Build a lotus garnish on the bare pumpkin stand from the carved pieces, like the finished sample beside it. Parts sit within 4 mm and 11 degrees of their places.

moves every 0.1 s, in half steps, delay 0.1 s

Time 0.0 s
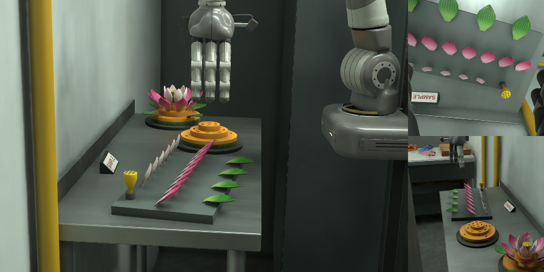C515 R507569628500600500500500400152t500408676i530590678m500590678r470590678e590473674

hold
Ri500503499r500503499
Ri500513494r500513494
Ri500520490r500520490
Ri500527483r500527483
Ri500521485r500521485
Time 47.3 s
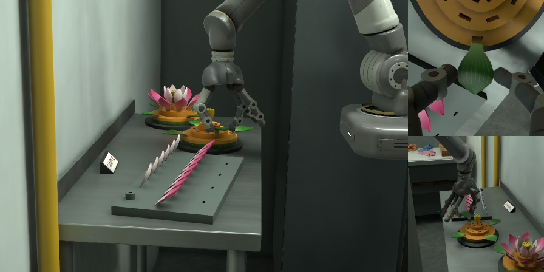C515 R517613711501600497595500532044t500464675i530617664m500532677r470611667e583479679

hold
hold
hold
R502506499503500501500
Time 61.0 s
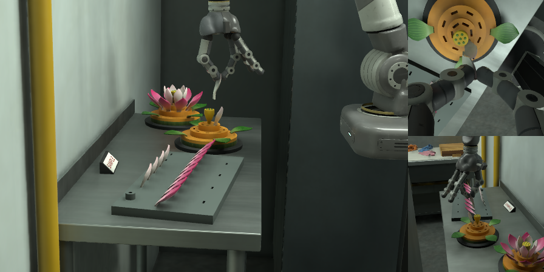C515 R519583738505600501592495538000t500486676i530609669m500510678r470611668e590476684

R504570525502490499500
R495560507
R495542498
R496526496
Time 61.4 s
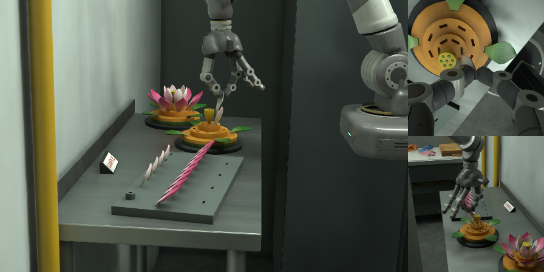C515 R518594740506600502591494540000t500486676i530609669m500510678r470611668e583479685

R496512497
hold
hold
R501502502499492503500
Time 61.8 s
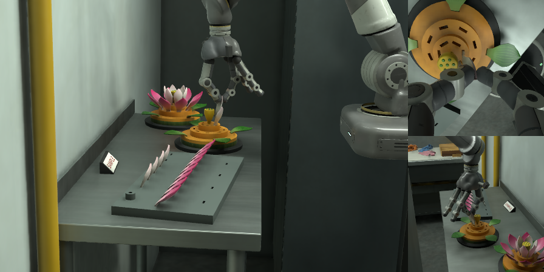C515 R518596740506600502591494540000t500486676i530609669m500510678r470611668e582479685

R501506502498488505500
R503506501500492504500
R503504501
R500506500
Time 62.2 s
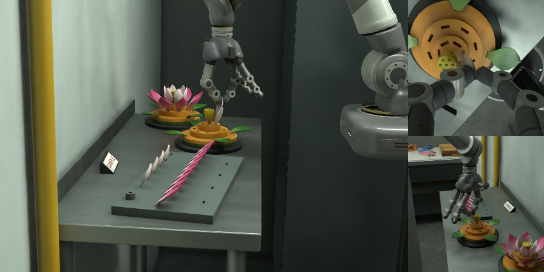C515 R518597740503600502589497546000t500486676i530609669m500510678r470611668e583479685

R500508500
R500512500
R500514500
R500510500
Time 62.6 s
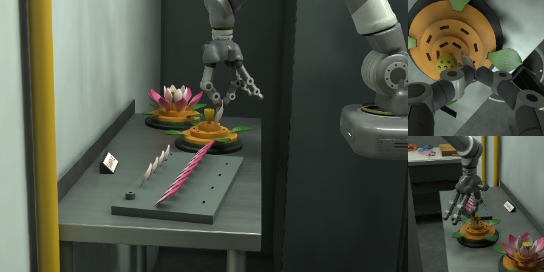C515 R518600740503600502589497546000t500486676i530609669m500510678r470611668e582479686

hold
hold
R500500500
hold
R500504500
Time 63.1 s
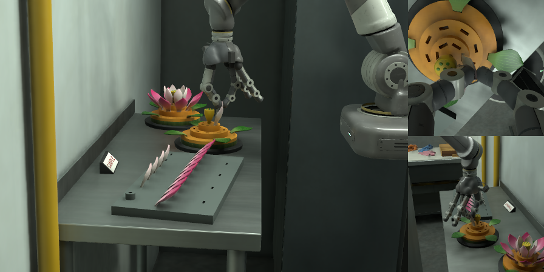C515 R518600740503600502589497546000t500486676i530609669m500510678r470611668e582479686

R500510500
R500512500t500502499m500497499r500502498
R503506501t500499500m500499500r500501500
R505500502t500498500m500501500
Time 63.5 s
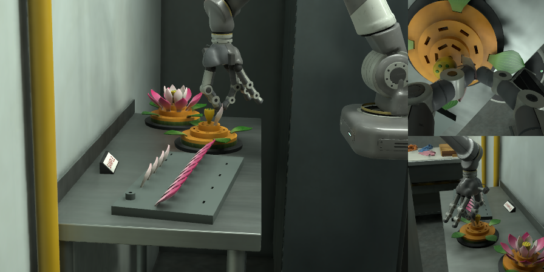C515 R518602740503600502589497546001t500486676i530609669m500510678r470610669e581480686

R505500502t500497500m500503500r500502499
R504494503t500496500m500504500r500501500
R504480503t500495500i500504497m500506500r500504497
R499468494i500510493r500508494
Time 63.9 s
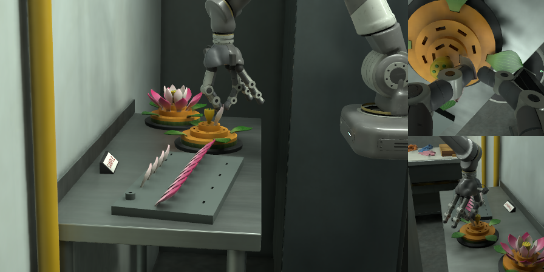C515 R519601740503600502589497546007t500483676i530609669m500513679r470612667e582479686

R491462478t500499500i500512491r500506495
R477466451499508498500i500510492
R462478421499518498500i500506495r500505496
R450490402500526500500i500504497r500506495
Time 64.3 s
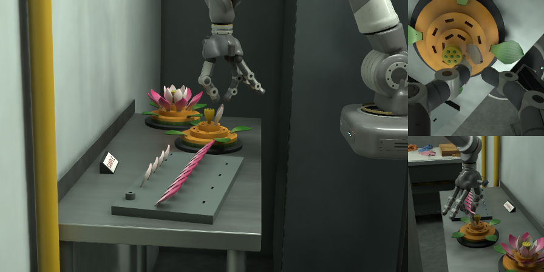C515 R514593730503600502592496540013t500480676i530622659m500517679r470615665e586478682

R447498390500530500500
R446502388499532498500i500501499r500505496
R446506388499534498500r500505496
R444510389500534500500r500505496
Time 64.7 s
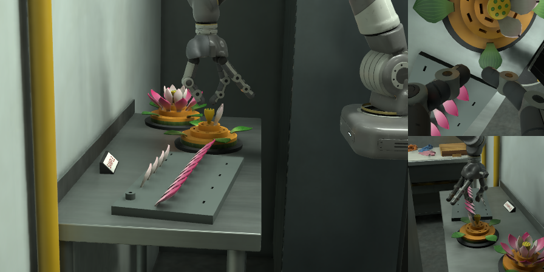C515 R502593705504600501599495516013t500481676i530623659m500517679r470620661e582480673

R446512388498534501500i500503497r500504496
R447512390498534501500
R447516395498532501500r500503497
R450518402498528501500r500505496e467530461
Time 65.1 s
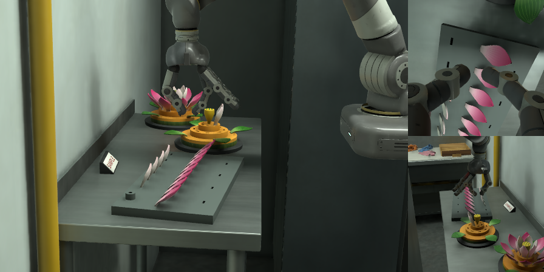C515 R490596681505600500599495490013t500481676i530622660m500517679r470621660e575486662

R457520412498524501500i500504496e469528466
R467522431500516500500r500503497
R476526449498508501500
R485528470i500503497
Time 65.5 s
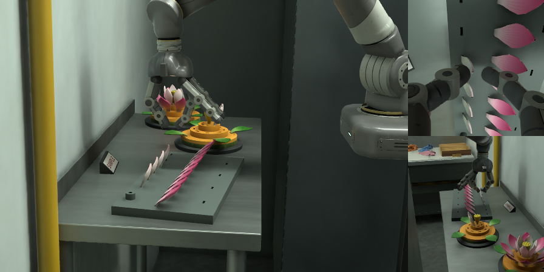C515 R483601665505600499597495476013t500481676i530622660m500517679r470625657e569492655

R495524489
R502516499i500503497
R503508501500500500500
hold
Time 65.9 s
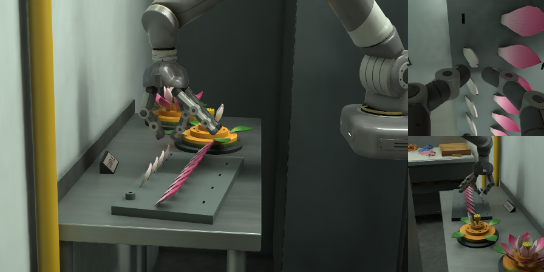C515 R482605663505600499597495476013t500481676i530621660m500517679r470625657e567493654

Ri500503497
hold
R501504502
R501516502i500503497
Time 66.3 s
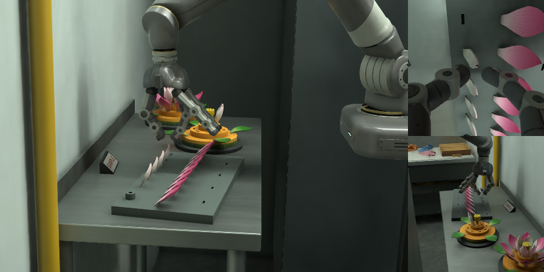C515 R482606663505600499597495476013t500481676i530620661m500517679r470625657e567493654

R500526500
R502532499i500503497
R502528499t500505500i500506495m500494500e494512488
R500520500
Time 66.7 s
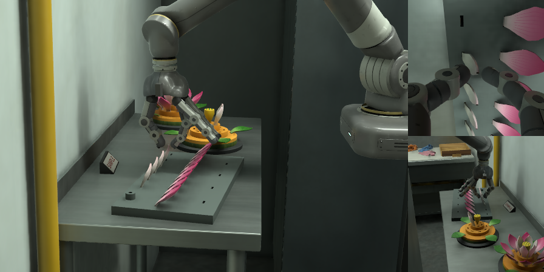C515 R482612663505600499597495476011t500481676i530619662m500516679r470625657e565496652

R500510500t500505500m500494499
Rt500505500m500494499
Rt500505500m500495500
Rt500502499m500497498r500499501
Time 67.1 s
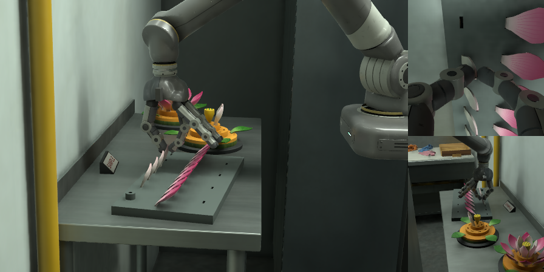C515 R482613663505600499597495476001t500487676i530624658m500511679r470625657e564496652

Rt500502498i500497503m500494497r500494506
Ri500495505r500493506
R500492500t500505499i500494505m500493498r500493506
R500480500t500505499i500495504r500494505
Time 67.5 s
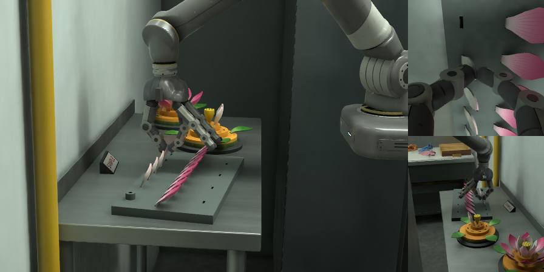C515 R482612663505600499597495476000t500486676i530617663m500510678r470618663e565496652

R503462505500498500500i500497502r500494504
R506442517500496500500r500497502
R514434540500482500500i500501499r500498501
R523438571500460500500r500496502
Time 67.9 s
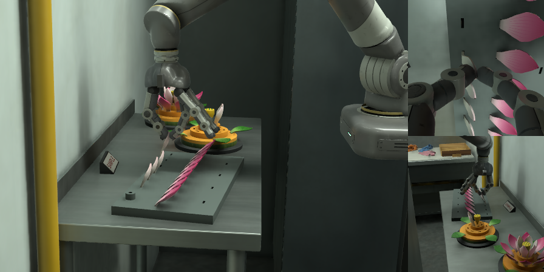C515 R484601668504600499598495483000t500487676i530611668m500510679r470613666e570491655

R530448595500444500500
R534454606499434498500r500496502
R536462607501428497500
R535468608502426499500
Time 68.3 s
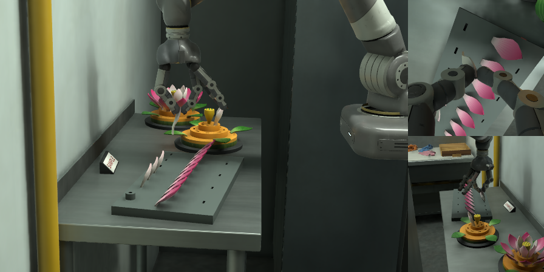C515 R491591690505600501595495531000t500487676i530611668m500510679r470608669e576483668

R535474610502428499500
R536476612502428499500
R537480613501426497500
R537482613501426497500
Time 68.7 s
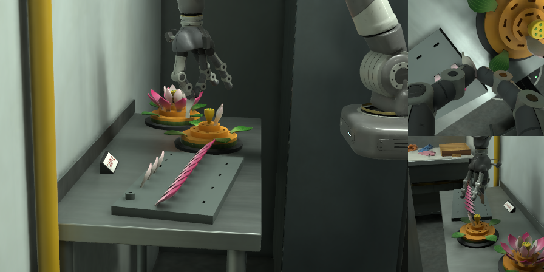C515 R499585715504600504563495577000t500487676i530611668m500510679r470608669e582479679

R536488612502428499500
R536492612500430500500
R536502603500444500500
R530518586502466499500
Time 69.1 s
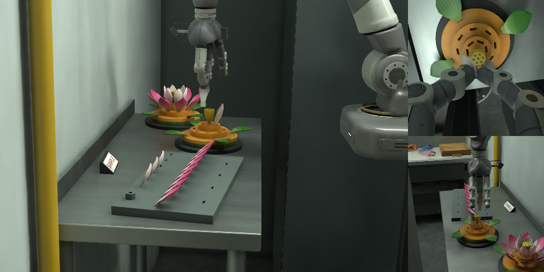C515 R507584739501600505518495598000t500487676i530611668m500510679r470608669e585478688

R521534554502484499500
R508548516
R499548494
R500536491503500501500
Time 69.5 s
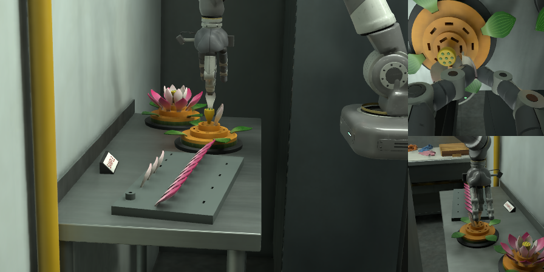C515 R510594745502600506510494599000t500487676i530611668m500510679r470608669e581480691

R500520496
hold
hold
hold
R500504500498498501500
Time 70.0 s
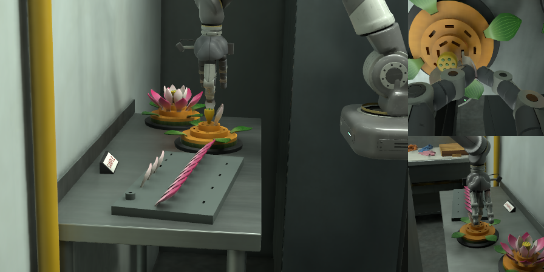C515 R510596745501600506510494599000t500487676i530611668m500510679r470608669e580480690

R500510500496498502500
R501510502
R500508500
R500512500
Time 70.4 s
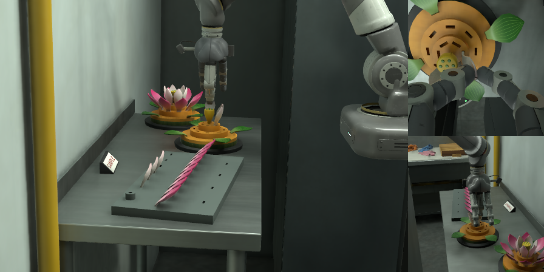C515 R510598745500600505509495599000t500487676i530611668m500510679r470608669e580481691

R500514500
R500510500
hold
hold
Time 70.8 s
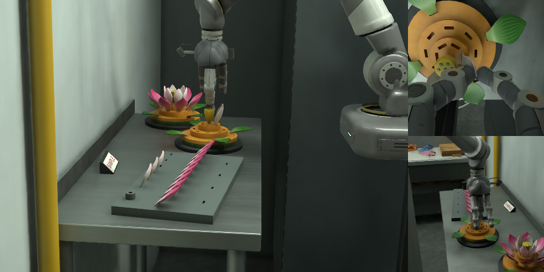C515 R510600745500600505509495599000t500487676i530611668m500510679r470608669e579481691

hold
R500506500
R500512500t500503499i500503498m500495498
R500510500t500501500i500501499m500498500
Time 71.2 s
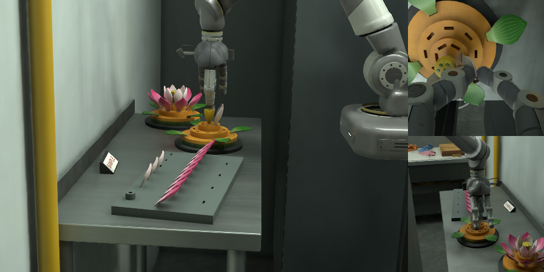C515 R510601745500600505509495599000t500487676i530611668m500510679r470608669e578482692

R501502502t500499500i500501500m500501500
R502500504t500498500m500502500
R501498506t500496500m500503500
R501486506t500495500m500504500
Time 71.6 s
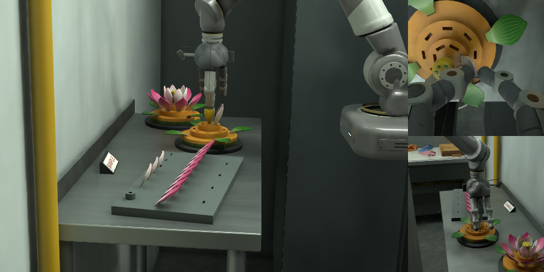C515 R510602746500600505509495599005t500485676i530611668m500513679r470608669e578482692

R500474500t500495499i500507495m500505499r500508495
R494464483500502500500t500497499r500511493
R485462461500508500500t500499500r500511492
R475472428501526497500i500505496r500509493
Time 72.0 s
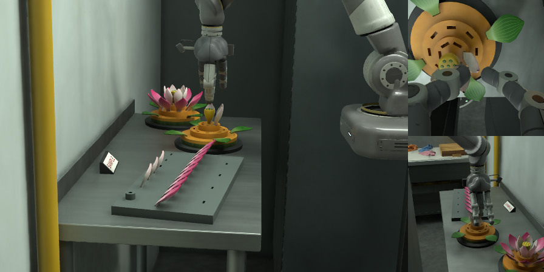C515 R508594740500600505515495599014t500480676i530616665m500517678r470619662e581480690

R468486402500544496500i500505496r500506495
R464496388497556495500i500505496r500504497
R462500385497564495500i500505496r500502498
R461502387496568496500i500505495
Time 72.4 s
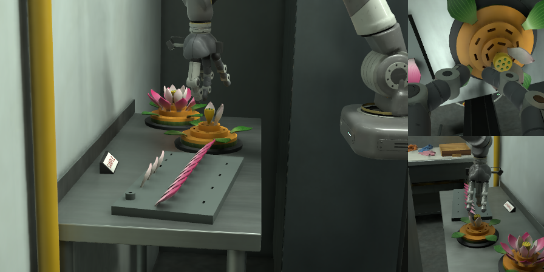C515 R501593719505600503551495586014t500480676i530621661m500517678r470625657e579481680

R463506387496570496500
R463508387496570496500i500504496r500504496
R463508387494568496500r500505496
R464510388493568499500
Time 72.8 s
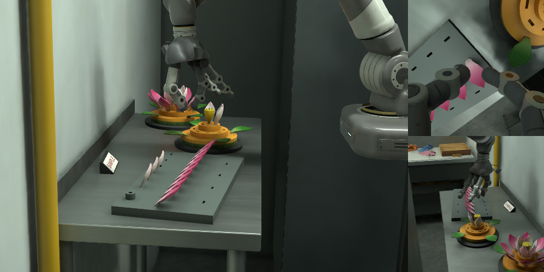C515 R492594693508600496587495548014t500481676i530620661m500517678r470622660e573485671

R464512388493568499500
R465514390493568499500r500501499
R465516392493566499500
R470518401494554501500
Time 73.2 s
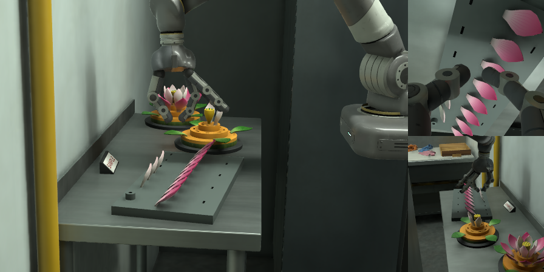C515 R484597668505599488600495498014t500481676i530621660m500517678r470625657e570489660

R475520414496542502500
R479522432498526501500
R485526452498510501500
R494526474498504501500
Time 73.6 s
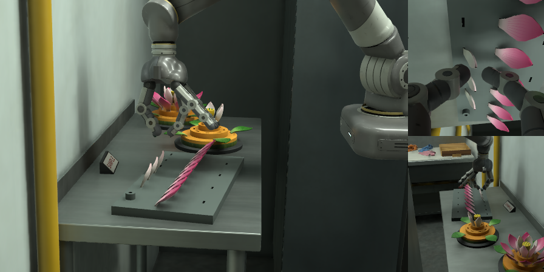C515 R480603652502599486597494476014t500481676i530621660m500517678r470625657e568494652

R500520491
R500510500
R500504500
hold
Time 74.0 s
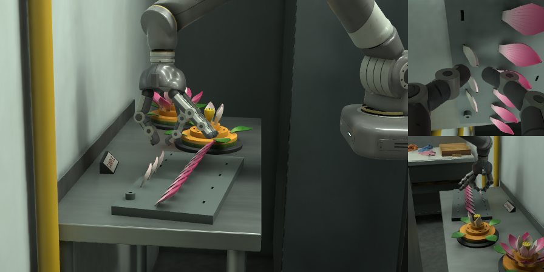C515 R479605651502599485597495476014t500481676i530621660m500517678r470625657e567495651

hold
R500512500
R502524499
R501530497i500505496
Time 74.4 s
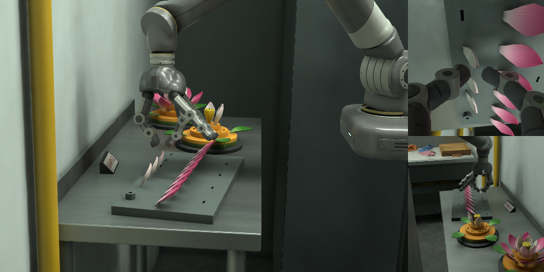C515 R480608651502599485597495476014t500481676i530621660m500517678r470625657e566495651

R500528496t500505500i500504496m500496500
R500522496t500506500i500503497m500495500
R501516497t500506500m500495500
Rt500506500m500495500
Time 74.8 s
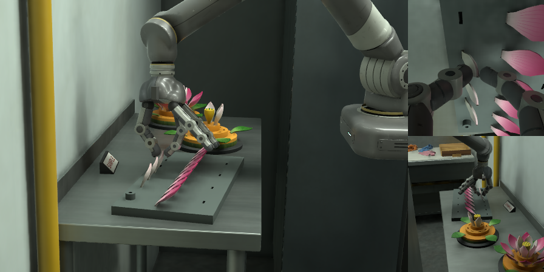C515 R480613650502599485597495476005t500485676i530624657m500513678r470625657e565497650

Rt500506500m500495500
Rt500502499m500498499
Rt500503498i500495504m500494497r500496503
Ri500493506r500494505
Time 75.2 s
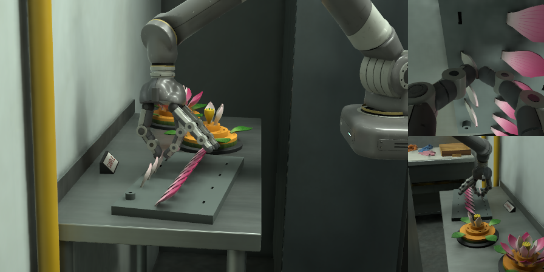C515 R480613650502599485597495476001t500488676i530623658m500512678r470623658e565497650

R500498500t500505498i500492506m500493497r500493506
R500488500i500492506m500493498r500492506
R501472502500498500500i500492506r500492506
R503456514500496500500
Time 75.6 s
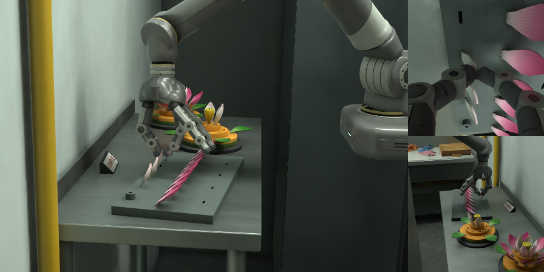C515 R480610650502599485597495477000t500488676i530613666m500511678r470614665e566496650

R505444531500490500500i500495503r500495503
R508440556500470500500
R513442579500448500500i500498501r500497502
R514448589499430498500
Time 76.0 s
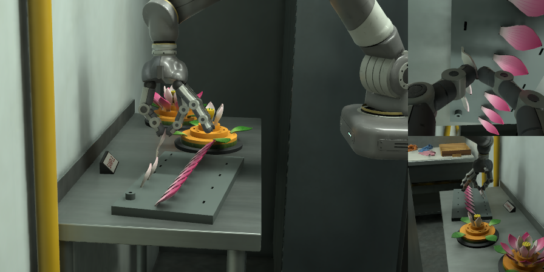C515 R482598662504599486600496499000t500488676i530608669m500511678r470609669e569491658

R514452589499418498500
R513456588500414500500
R516458588502414499500
R517460590501416497500
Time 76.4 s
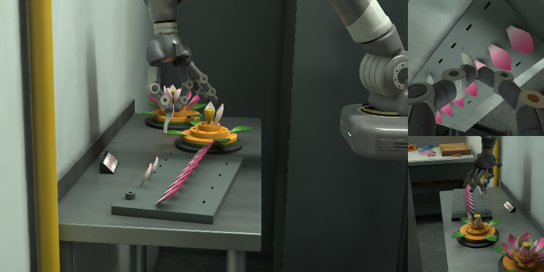C515 R486586684513599493575495566000t500488676i530608669m500511678r470608669e569488669

R515464591501414497500
R515468591500414500500
R519470591500414500500
R520474593502414499500
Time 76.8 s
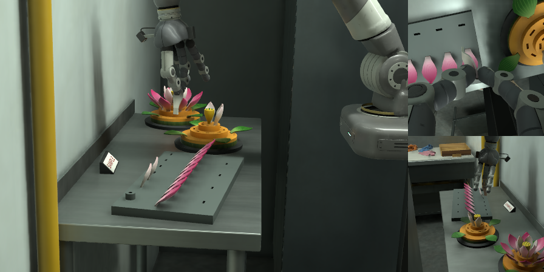C515 R489580702515599501527495596000t500488676i530608669m500511678r470608669e571485678

R519478596502414499500
R521486595502414499500
R524496596500416500500
R526508595500416500500
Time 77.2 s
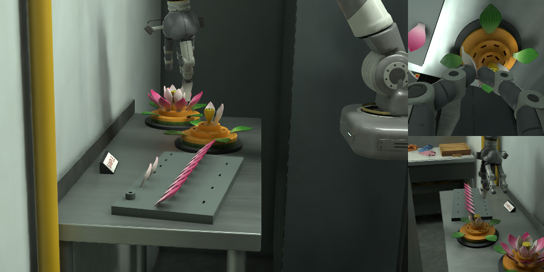C515 R493577724511599510462495592000t500488676i530608669m500511678r470608669e576482686

R526524588502420499500
R525544571503434501500
R520560548501452502500
R517562525500474500500
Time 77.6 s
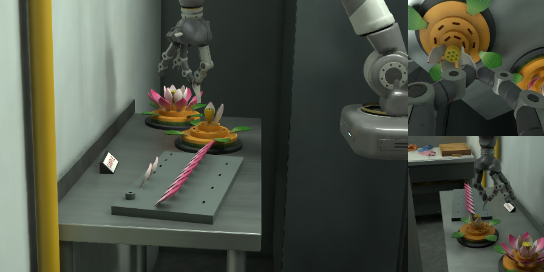C515 R499586740504599515422494562000t500488676i530608669m500511678r470608669e579481691

R513556507500490500500
R508542498
R504526496
R503512496
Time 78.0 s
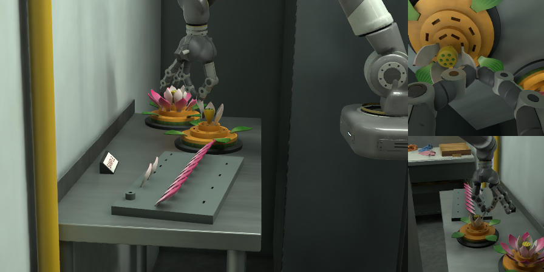C515 R501596740504599515419495558000t500488676i530608669m500511678r470608669e577482692

R502502499
hold
hold
R501504502
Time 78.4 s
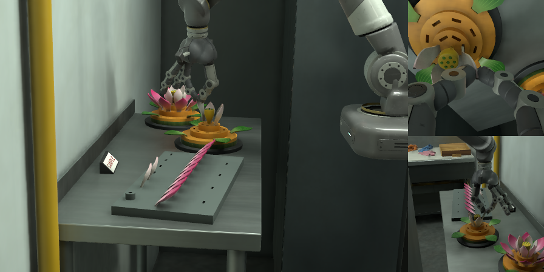C515 R501596740504599515419494558000t500488676i530608669m500511678r470608669e577482692

R501508502499498503500
R501508502
R501508502
R500512500
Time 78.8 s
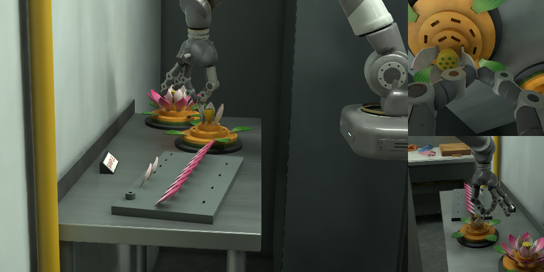C515 R501598741502599514419494558000t500488676i530608669m500511678r470608669e577482693

R500516500
hold
R500502500
hold
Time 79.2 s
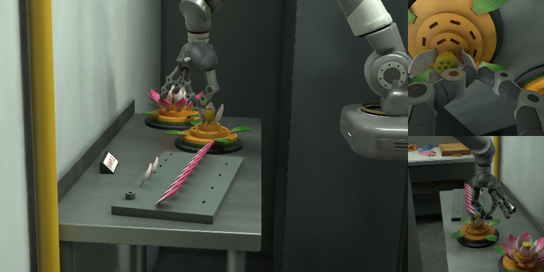C515 R501600741502599514419494558000t500488676i530608669m500511678r470608669e576483693

hold
R500508500
R500512500t500503499m500495498
R500510500t500501500m500498500
R498504501t500499500m500501500
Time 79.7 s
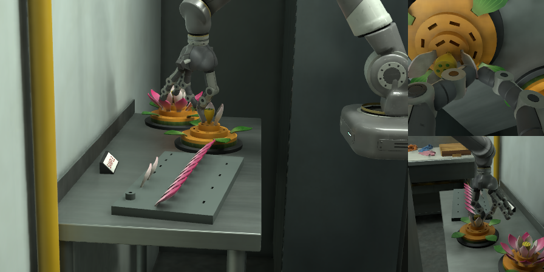C515 R501602741502599514419494558001t500487676i530608669m500512678r470608669e576483693

R496500502t500498500m500502500
R495498503t500497500m500503500
R495486503t500496500m500504500
R496472496t500494499i500508495r500508495
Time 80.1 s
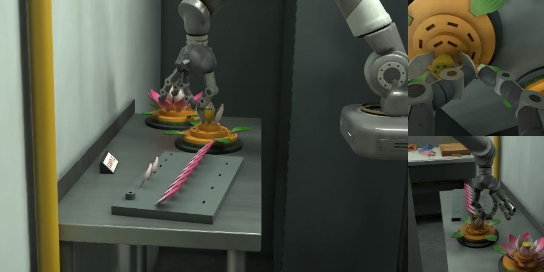C515 R500600741502599514419494558008t500484676i530608669m500515679r470609669e575483693

R491464478500496500500t500496499i500512492r500512491
R485464454500486500500i500512491r500512491
R482474429500460500500i500508493r500505496
R483486412498434501500i500505495m500500499r500505496
